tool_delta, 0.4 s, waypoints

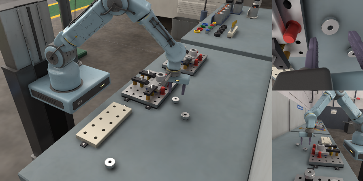R 170 599 901, 0 100 0, 95 0 -32, 50. Base. Camera 667, 0 56 83, 100 0 0

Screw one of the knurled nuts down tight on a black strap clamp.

R498506547499499496500
